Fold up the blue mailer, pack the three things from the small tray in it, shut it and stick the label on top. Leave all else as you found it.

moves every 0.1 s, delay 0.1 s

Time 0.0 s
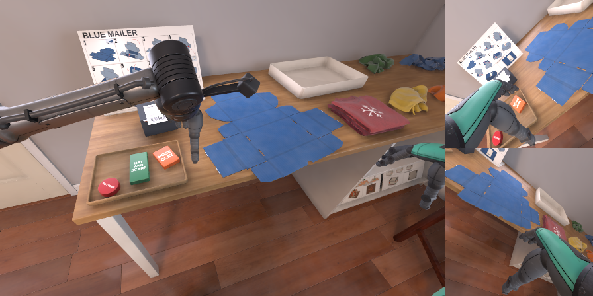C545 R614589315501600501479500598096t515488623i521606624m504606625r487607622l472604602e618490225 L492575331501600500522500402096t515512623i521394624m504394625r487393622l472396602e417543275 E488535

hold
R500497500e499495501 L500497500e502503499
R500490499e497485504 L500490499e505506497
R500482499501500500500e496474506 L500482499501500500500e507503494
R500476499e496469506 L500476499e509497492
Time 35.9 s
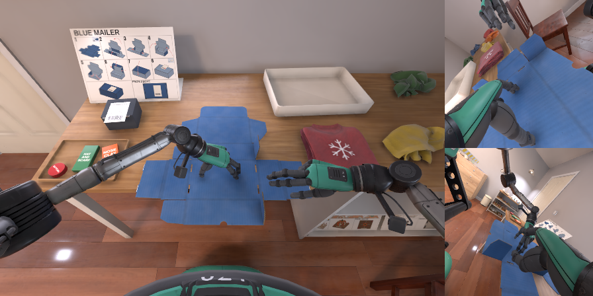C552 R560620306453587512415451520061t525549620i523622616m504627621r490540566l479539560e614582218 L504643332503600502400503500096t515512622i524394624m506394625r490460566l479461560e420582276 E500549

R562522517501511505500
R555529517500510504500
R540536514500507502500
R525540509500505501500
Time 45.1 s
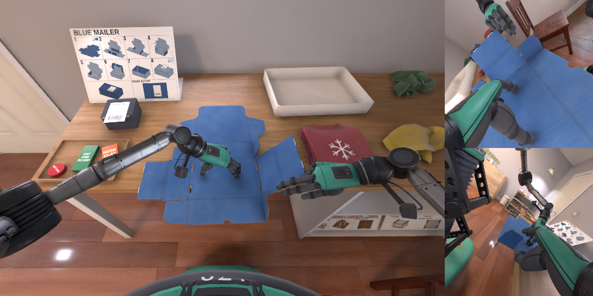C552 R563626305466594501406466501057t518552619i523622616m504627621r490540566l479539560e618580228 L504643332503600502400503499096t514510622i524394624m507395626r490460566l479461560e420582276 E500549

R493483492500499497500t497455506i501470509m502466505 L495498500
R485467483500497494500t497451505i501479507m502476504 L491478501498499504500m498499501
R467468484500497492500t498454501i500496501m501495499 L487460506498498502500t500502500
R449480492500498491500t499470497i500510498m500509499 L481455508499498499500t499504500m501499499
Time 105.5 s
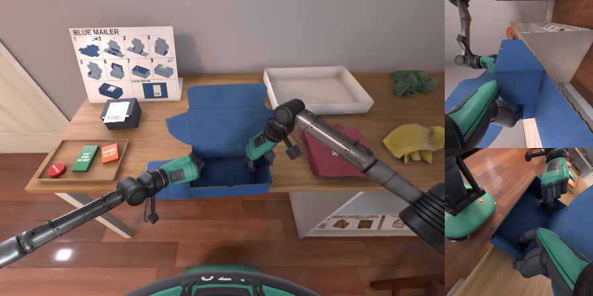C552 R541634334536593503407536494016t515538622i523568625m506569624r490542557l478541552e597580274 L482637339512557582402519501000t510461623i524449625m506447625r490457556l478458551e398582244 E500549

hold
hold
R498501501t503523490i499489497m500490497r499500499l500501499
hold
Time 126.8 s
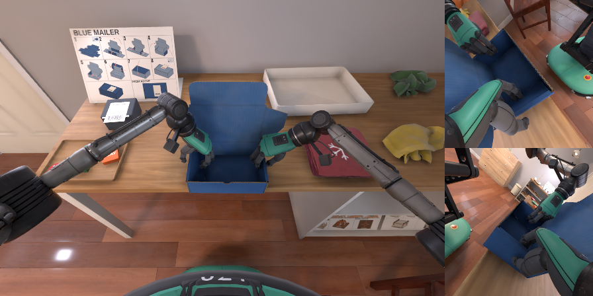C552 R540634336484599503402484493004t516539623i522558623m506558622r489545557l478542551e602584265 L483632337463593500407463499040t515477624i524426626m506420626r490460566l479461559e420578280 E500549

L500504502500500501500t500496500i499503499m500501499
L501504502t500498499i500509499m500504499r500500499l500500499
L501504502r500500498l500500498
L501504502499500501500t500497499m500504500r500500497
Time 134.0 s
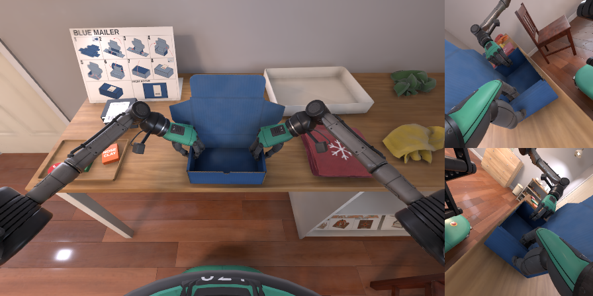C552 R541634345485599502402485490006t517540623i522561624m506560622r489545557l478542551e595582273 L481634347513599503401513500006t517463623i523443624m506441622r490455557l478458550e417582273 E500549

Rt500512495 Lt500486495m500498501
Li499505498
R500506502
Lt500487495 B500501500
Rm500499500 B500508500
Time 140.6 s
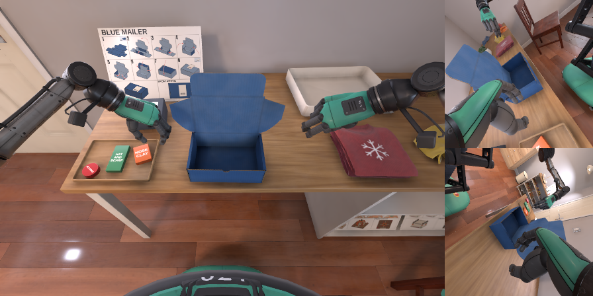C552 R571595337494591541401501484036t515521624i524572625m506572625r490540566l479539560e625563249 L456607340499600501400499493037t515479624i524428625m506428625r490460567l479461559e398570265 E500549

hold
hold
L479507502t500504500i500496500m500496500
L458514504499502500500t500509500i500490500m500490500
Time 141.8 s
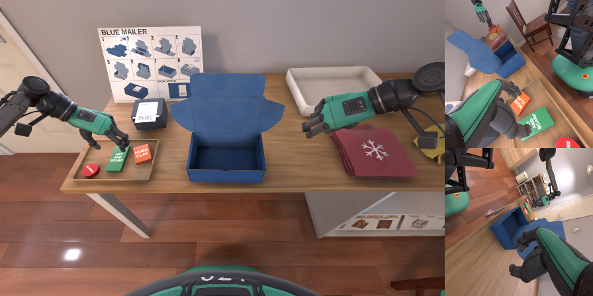C552 R571595337494591541401501484036t515521624i524572625m506572625r490540566l479539560e626563248 L414622344501600500400501500067t515495624i524412625m506412625r490460567l479461559e397567266 E500549

hold
hold
hold
R500500500
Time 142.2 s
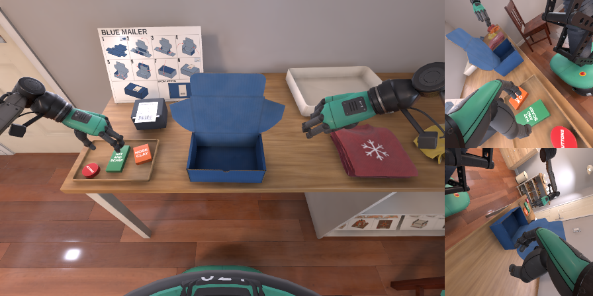C552 R571595337494591541401501484036t515521624i524572625m506572625r490540566l479539560e625563248 L413622344500600500400500501067t515495624i524412625m506412625r490460567l479461559e397567266 E500549

L500500501
hold
L500500501
hold
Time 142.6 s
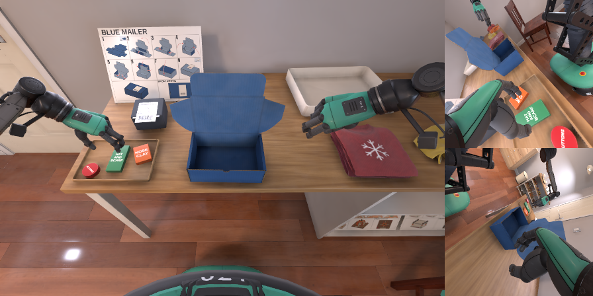C552 R571595337494591541401501484036t515521624i524572625m506572625r490540566l479539560e626563248 L413622344500600500400500500067t515495624i524412625m506412625r490460567l479461559e397567266 E500549

hold
hold
L500517501500501500500
L500534502500502500500
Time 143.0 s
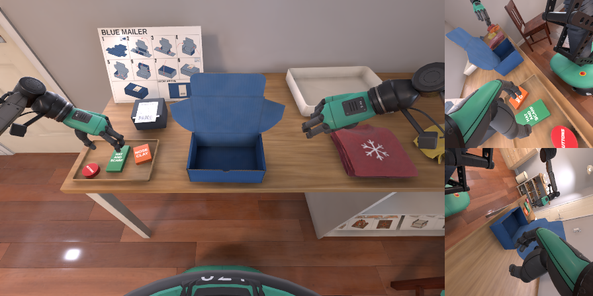C552 R571595337494591541401501484036t515521624i524572625m506572625r490540566l479539560e626563248 L413625345500600500400500501067t515495624i524412625m506412625r490460567l479461559e398568267 E500549

L501538503500502500500
L500531502500502500500
L500524501
L500518500
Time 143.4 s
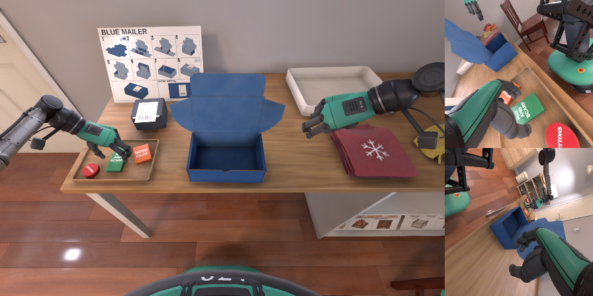C552 R571595337494591541401501484036t515521624i524572625m506572625r490540566l479539560e626563248 L413639345500600499400501504067t515495624i524412625m506412625r490460567l479461559e404571272 E500549

L500511499
hold
hold
hold
Lt500493500i500506500m500505500
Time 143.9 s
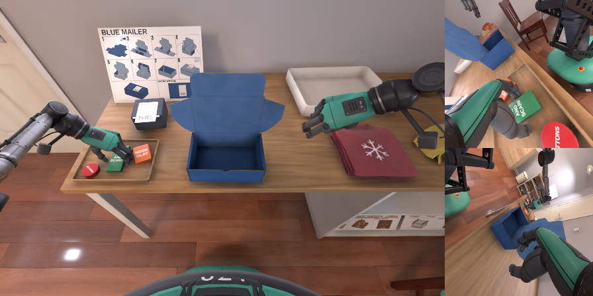C552 R571595337494591541401501484036t515521624i524572625m506572625r490540566l479539560e626563248 L413642345500600500400500504067t515495624i524412625m506412625r490460567l479461559e406572272 E500549

hold
Li500506500m500505500
Lt500495500i500506500m500505500
Lt500496500i500505500m500505500
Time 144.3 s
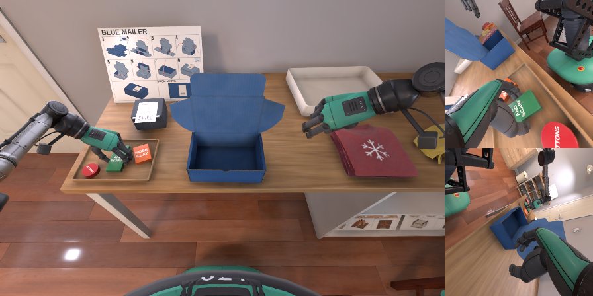C552 R571595337494591541401501484036t515521624i524572625m506572625r490540566l479539560e626563248 L413642345500600500400500504054t515488624i524419625m506418625r490460567l479461559e406572272 E500549

Lt500496500i500505500m500505500
Lt500501500i499500500m500505500
Lm500505500
Lt500497500i500501500m500501500
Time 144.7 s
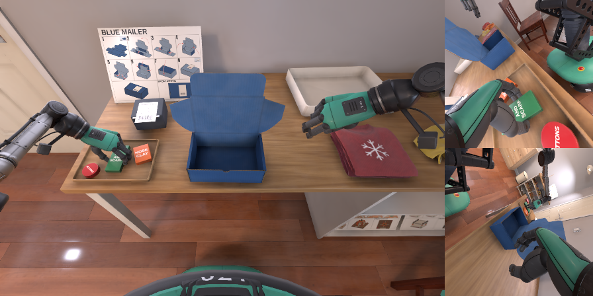C552 R571595337494591541401501484036t515521624i524572625m506572625r490540566l479539560e626563248 L413642345500600500400500504051t515488624i523421625m506423625r490460567l479461559e405572272 E500549

Lt501491500i500504500m500501500r500499498l500499499
Lt501486499i500506500m500502499r500500497l500500497
Lm500504499
Lt500488498i499507499m500506498r500500497l501500497
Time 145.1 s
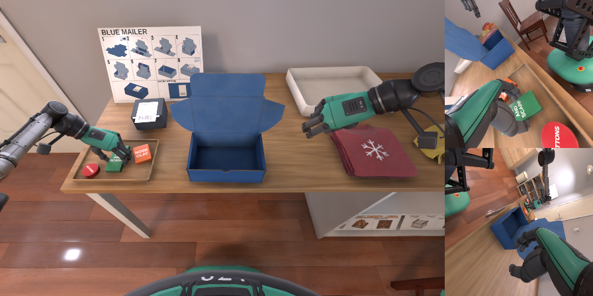C552 R571595337494591541401501484036t515521624i524572625m506572625r490540566l479539560e626563248 L413642345500600500400500504048t515485624i524422626m506422625r490460564l479461557e405572272 E500549

Lr500500497
Lr500500497l501499498
Lt501488499m500506499r500500497l500500498
hold
L500489500r500500497l500500498e493495497
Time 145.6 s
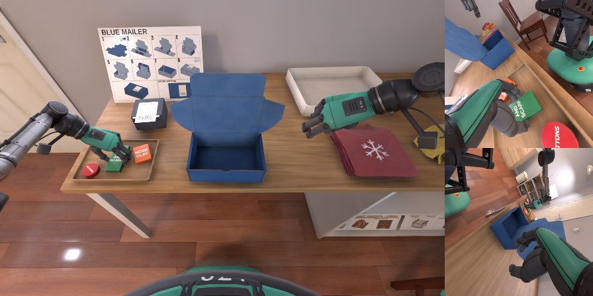C552 R571595337494591541401501484036t515521624i524572625m506572625r490540566l479539560e626563248 L413642345500600500400500504047t515485624i523423625m506423625r490460560l479460554e406572272 E500549

L500472501
L505458500
L513454498r500499498l500499499
L527458496
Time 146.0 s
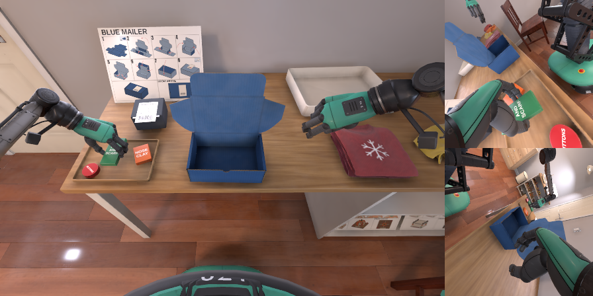C552 R571595337494591541401501484036t515521624i524572625m506572625r490540566l479539560e626563248 L416626345500600500400500504047t515485624i523423625m506423625r490460558l479460552e399568268 E500549

L545467493500499500500
L558475492
L562480492m500505499r499498499l500499499e501503499
L564486494e507505506
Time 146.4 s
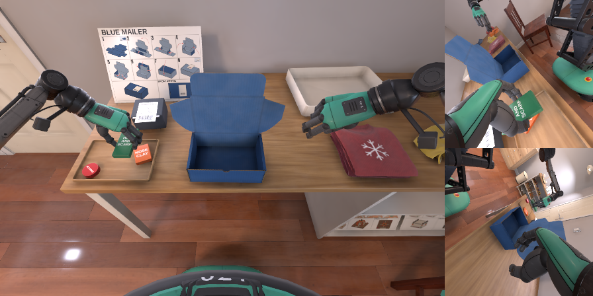C552 R571595337494591541401501484036t515521624i524572625m506572625r490540566l479539560e626563248 L438615342499600500400499503047t515485624i523423625m506423625r490459557l478459551e397569265 E500549

L564492498e514508512
L564497502
L564498504500499499500
L564500504
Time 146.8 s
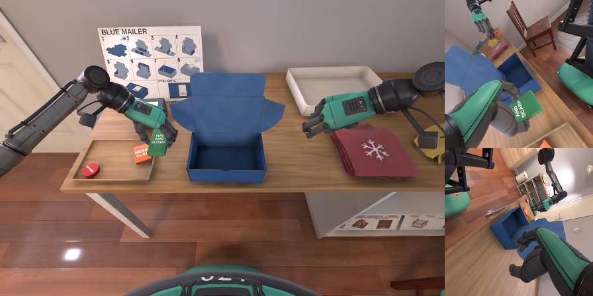C552 R571595337494591541401501484036t515521624i524572625m506572625r490540566l479539560e626563248 L466612342499600499400499502047t515485624i523423625m506423625r490458556l478458551e406573272 E500549

L564500505
L564501505
L564501504
L563502504
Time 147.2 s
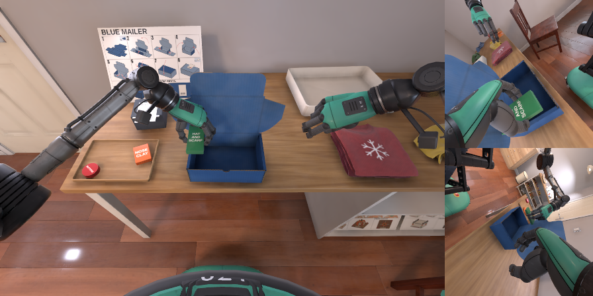C552 R571595337495591541401501484036t515521624i524572625m506572625r490540566l479539560e626563248 L493613344499600499400499502047t515485624i523423625m506423625r490458556l478458551e421576281 E500549

L562503504
L552512504
L536527502
L519539501
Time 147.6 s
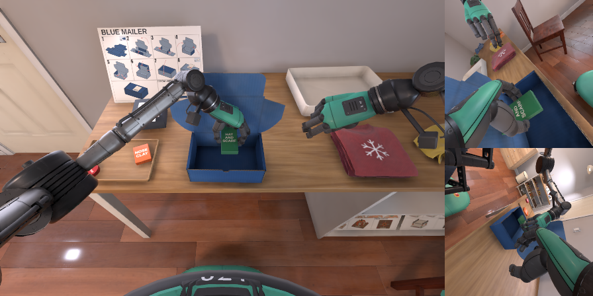C552 R571595337494591541401501484036t515521624i524572625m506572625r490540566l479539560e625563248 L515618346499600499400499502047t515485624i523423625m506423625r490458556l478458551e437577286 E500549

L506544500
L499541500
L498535499
L499527499
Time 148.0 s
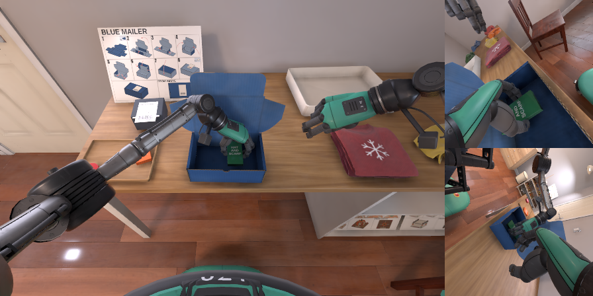C552 R571595337494591541401501484036t515521624i524572625m506572625r490540566l479539560e626563248 L517636346500600499400500502047t515485624i523423625m506423625r490458556l478458551e442581284 E500549

L499521499
L499513500
hold
hold
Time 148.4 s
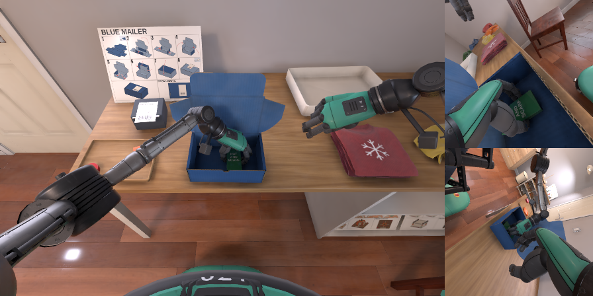C552 R571595337494591541401501484036t515521624i524572625m506572625r490540566l479539560e626563248 L517642346500600500400500502047t515485624i523423625m506423625r490458556l478458551e444582283 E500549

Lt500491499i500505500m500504499
L500500500t500497500i500502500m500501500
Lt500501500i500499500m500499500
Lt500501500i500499500m500499500
Lt500502500i500498500m500498500
Lt500502500i500497500m500497500
Lt500506500i500494500m500494500r500501501l500501501
Lt500505500i500493500m500494500r500503503
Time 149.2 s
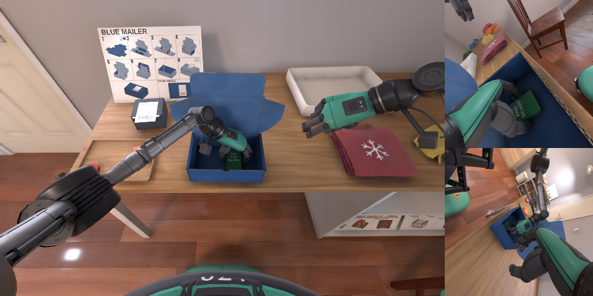C552 R571595337494591541401501484036t515521624i524572625m506572625r490540566l479539560e626563248 L517642346500600500400500502053t515488625i524420625m506420625r490458556l478458551e444582283 E500549

Lt500503500i500495500m500495500r500501506l501502505
Li500499500m500496500r500501505l501501504
hold
Lr500500502l500501505
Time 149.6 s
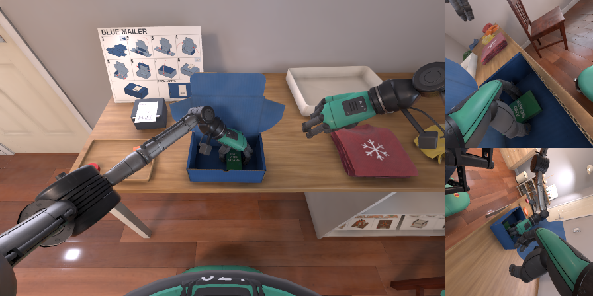C552 R571595337494591541401501484036t515521624i524572625m506572625r490540566l479539560e626563248 L517642346500600500400500502063t515492625i524414625m506414625r490460562l479460555e444582283 E500549

Lr500500502
hold
Lr500500502
L500497500t500503500i500496500m500496500r500500502
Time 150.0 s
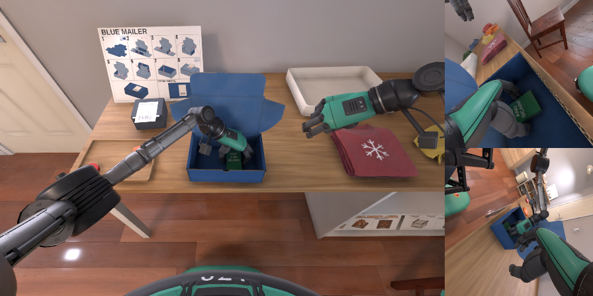C552 R571595337494591541401501484036t515521624i524572625m506572625r490540566l479539560e626563248 L517642346500600500400500502063t515492624i524415625m506413625r490460564l478461559e444582283 E500549

L500479500t500509500i500491500m500490500e491494504
L500459500t500512500i500488500m500489500e486490507
L500449499500501499500e487488507
L496449498m500497500
